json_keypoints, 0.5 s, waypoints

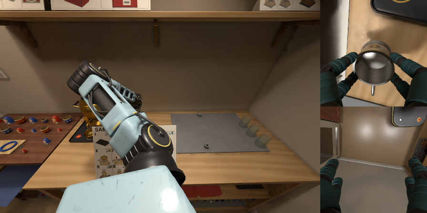R 330 -477 1209, 0 0 -100, 0 100 0, 112, tips 19 -66 131, 19 66 131, -19 66 131, -19 -66 131. L 32 620 905, 1 -12 -99, -1 99 -12, 50, tips 18 34 131, 19 -33 131, -19 -32 131, -19 33 131. Base. Head 78 36. Camera 69 87 1458, 17 79 -59, 98 -21 0
{"right": {"points": [330.1, -477.3, 1328.6, 329.9, -543.1, 1208.5, 330.0, -411.4, 1208.6], "thumb": [18.6, -65.9, 131.2], "index": [18.6, 65.7, 131.2], "middle": [-18.6, 65.7, 131.2], "ring": [-18.6, -65.7, 131.2]}, "left": {"points": [30.7, 634.4, 1023.7, 31.4, 654.5, 900.2, 32.0, 584.6, 909.0], "thumb": [18.4, 33.5, 130.7], "index": [18.6, -33.1, 130.6], "middle": [-18.6, -32.3, 130.6], "ring": [-18.6, 32.5, 130.6]}, "base": [0.0, 0.0, 0.000], "head": [1.362, 0.625]}

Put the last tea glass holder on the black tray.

{"right": {"points": [329.1, -477.6, 1328.7, 329.0, -543.4, 1208.6, 329.2, -411.7, 1208.7]}, "left": {"points": [-84.6, 662.4, 1009.6, -82.0, 675.7, 887.2, -90.0, 621.1, 893.7], "thumb": [18.5, 18.4, 128.0], "index": [20.6, -10.2, 124.7], "middle": [-16.6, -10.4, 124.7], "ring": [-16.6, 9.5, 124.6]}, "base": [0.2, -0.1, 0.000]}
